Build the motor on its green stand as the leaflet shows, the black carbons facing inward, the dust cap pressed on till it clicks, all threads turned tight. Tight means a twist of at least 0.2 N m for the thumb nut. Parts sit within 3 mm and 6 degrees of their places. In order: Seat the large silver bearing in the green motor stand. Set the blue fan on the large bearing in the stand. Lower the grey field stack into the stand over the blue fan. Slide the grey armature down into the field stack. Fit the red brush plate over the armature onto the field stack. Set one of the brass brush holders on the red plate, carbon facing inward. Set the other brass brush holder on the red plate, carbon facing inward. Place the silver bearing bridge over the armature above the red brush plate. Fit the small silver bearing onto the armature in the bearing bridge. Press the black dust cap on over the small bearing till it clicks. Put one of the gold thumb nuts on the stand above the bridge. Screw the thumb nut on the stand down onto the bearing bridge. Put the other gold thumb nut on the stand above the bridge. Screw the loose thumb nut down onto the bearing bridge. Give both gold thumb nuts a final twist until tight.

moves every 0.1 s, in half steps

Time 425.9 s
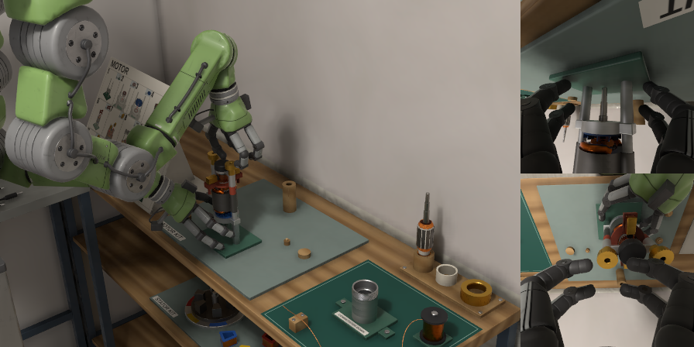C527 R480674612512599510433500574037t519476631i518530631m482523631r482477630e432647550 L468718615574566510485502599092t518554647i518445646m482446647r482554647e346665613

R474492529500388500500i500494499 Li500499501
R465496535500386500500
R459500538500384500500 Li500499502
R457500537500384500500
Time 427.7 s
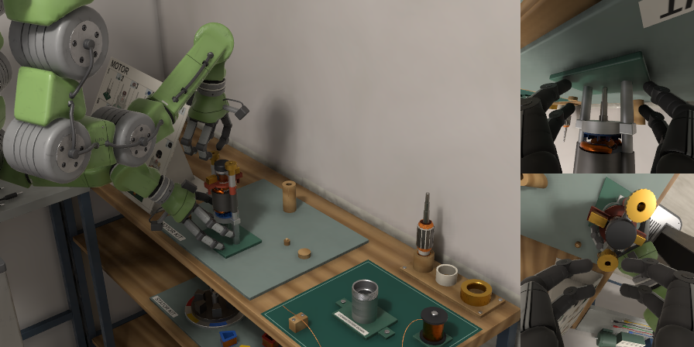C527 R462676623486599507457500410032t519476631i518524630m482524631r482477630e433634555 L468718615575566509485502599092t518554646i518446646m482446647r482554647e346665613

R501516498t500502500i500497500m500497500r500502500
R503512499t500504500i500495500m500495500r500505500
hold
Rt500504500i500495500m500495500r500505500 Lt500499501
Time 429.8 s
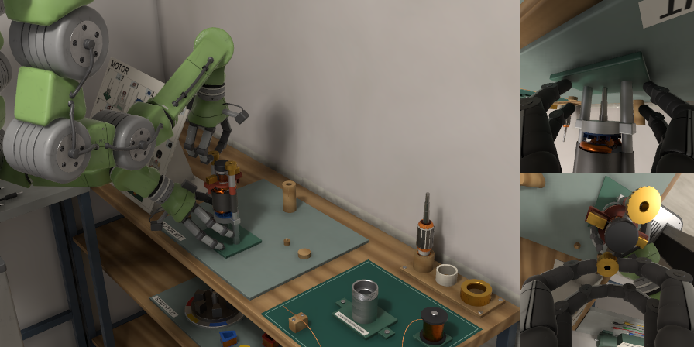C527 R462678624486599507457501410017t518484630i518518630m482505630r482495630e433635555 L468718615575566509485503599092t518554647i518446647m482446647r482554647e345665613

R503500499499516502500
R503502502500532500500
R505502503500540500500 Lt500499501
R505502503500538500500
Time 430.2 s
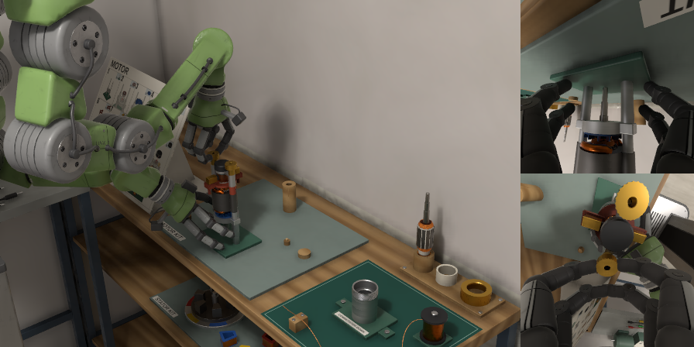C527 R463678624487599509441500419017t517484631i518517631m482505631r482495630e433637555 L468718615575566509486503599092t519555646i518446646m482446647r482554647e346665613

R503502502500526500500
hold
hold
hold
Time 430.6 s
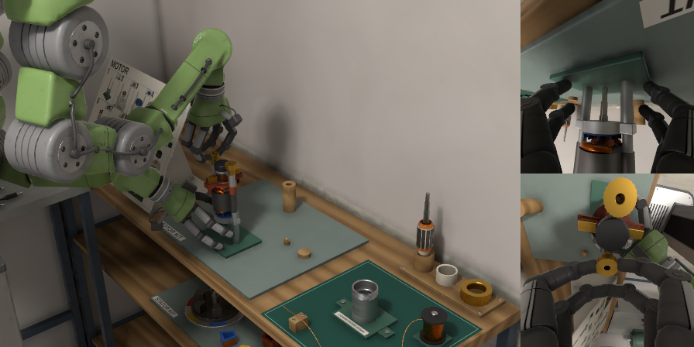C527 R463678624489599510433500426017t517484631i518517631m482505631r482495630e433638555 L468718615575566510485502599092t518554647i518446646m482446647r482554647e346665613

hold
R503502502502520501500
R505502503502536501500
R503502502500530500500
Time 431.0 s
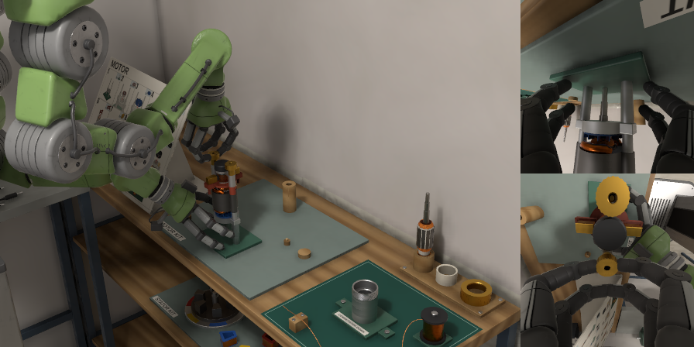C527 R463678625490599512424500435017t517484631i518517631m482505631r482495630e432639554 L468718615575566510485502599092t518554647i518446646m482446647r482554647e346665613

hold
Li500500502
hold
hold
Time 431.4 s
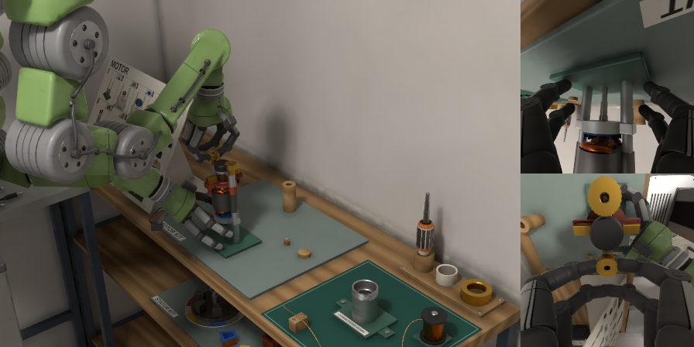C527 R464678625491599512421500439017t517484631i518517631m482505631r482495630e432639554 L468718615575566509485502599092t518554647i518446647m482446647r482554647e346665613

hold
R503502502502520501500
R505502503502538501500
R505502503502530501500
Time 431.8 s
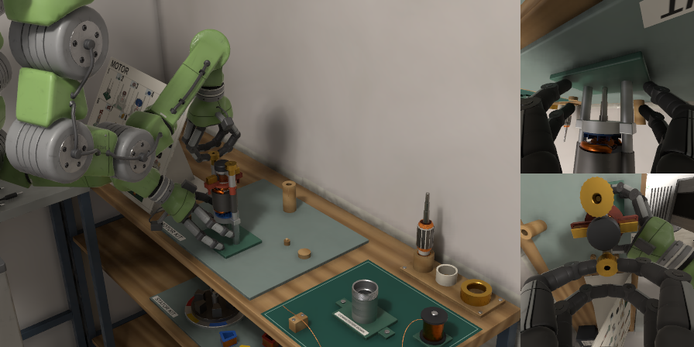C527 R464678625492599514413500450017t517484631i518517631m482505631r482495630e432641554 L468718615575566509485503599092t518554647i518446647m482446647r482554647e346665613

R503502502500512500500
hold
hold
Ri499461464r500536461
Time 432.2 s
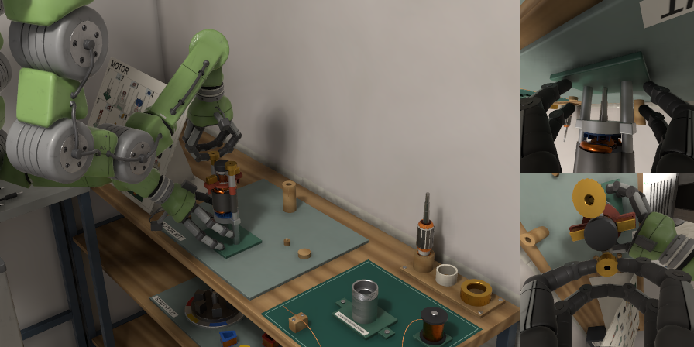C527 R464678625493599514411500454017t517484631i518517631m482505631r482495630e432641554 L468718615575566509486503599092t518554647i518446647m482446647r482554647e346665613

Ri499461464 Li500500501
R502502501502506501500i499461464
R503502502502524501500i499461464
R505502503500536500500i498461464 Lt501499500
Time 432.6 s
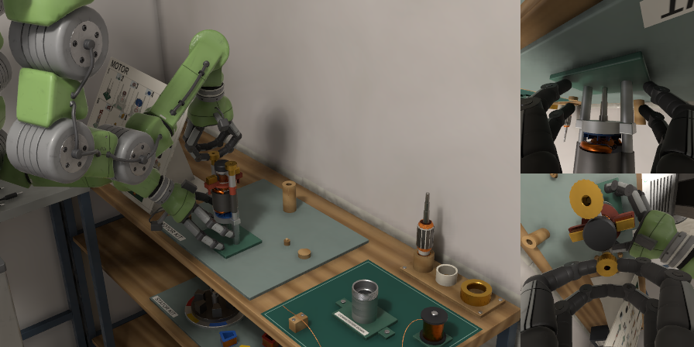C527 R465678625494599515408500460017t517484631i518517631m482505631r482495630e432642554 L468718615575566509485503599092t518554647i518446647m482446647r482554647e346665613

R505502503500526500500t502528476i498461465
R502500504t502528475i498461465
Ri498461465 Lt500498500
Ri498461464 Li500499501
Rt502521485i498470480m500472477r500528477
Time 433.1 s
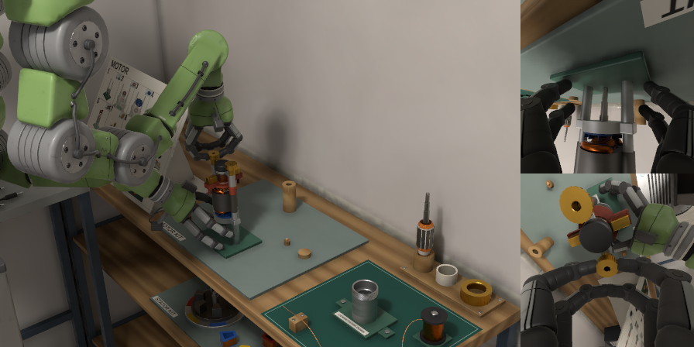C527 R465678625495599515405499470017t517484631i518517631m482505631r482495630e432642554 L468718615575566509486502599092t519554646i518446647m482446647r482554647e346665613

Rt500505497i500491497m500491496r500508496
Rt500499500i500500501m500499500r500501500
R501502503501504498500t498499500i500501500m500501500r500499500
R501502503t500499499i500502500m500501499r500499499
